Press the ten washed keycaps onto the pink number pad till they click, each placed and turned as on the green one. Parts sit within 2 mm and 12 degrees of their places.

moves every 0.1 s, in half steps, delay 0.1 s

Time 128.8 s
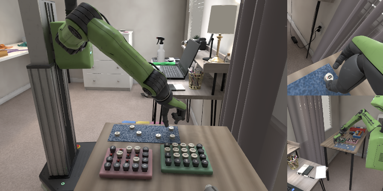C522 R529600427497600508588499547017t515524625i515569625m507544574r490541566e455506416

hold
R500502500
R500512502496502499500
R500522502492504498500
R500522502490504498500
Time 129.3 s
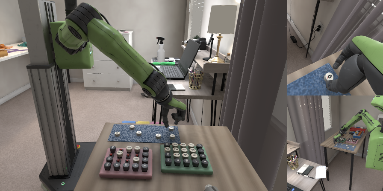C522 R529601427498600506589499547017t515524625i515569625m507544574r490541566e456506416

R500518502492502498500t500506500i500495500
R500510502495500497500
R500504500t500506500i500495500
Rt500505500i500495500
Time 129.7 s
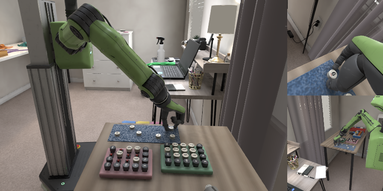C522 R529604427499600501589500545011t515528625i516565626m507544574r490541566e456506417

Rt500501500i500499500
Rt500505498i500495498m500500499
Rt500509497i501491497m500500497r500500497
R500498500t501512496i502489496
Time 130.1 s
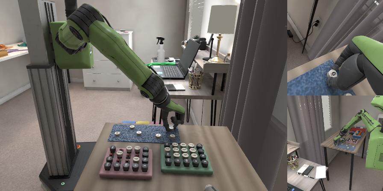C522 R529605427500600501589500545008t515531625i515563625m507544574r490541566e456507416

R500488500t501511497i502490497m500500497r500500497e500488500
R500470500m500500497r500500497e500472500
R500454502i501490497m500500497e498458500
R500448502m500500497r500500497e498454500
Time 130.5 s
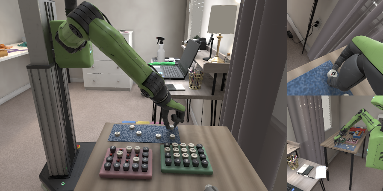C522 R529600427500600501589500545006t515532624i516562625m507544570r490541561e456501416

R498448502e498454500
R498458500m500500497r500501497e500456500
R498472500e502468500
Rm500500497r500501498
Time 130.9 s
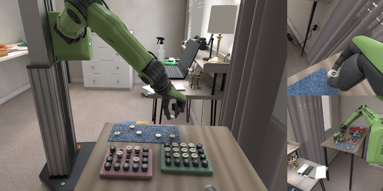C522 R529590427500600501589500546006t515532624i515562625m507544566r490541558e456492416

hold
Rm500501498r500501499
hold
hold
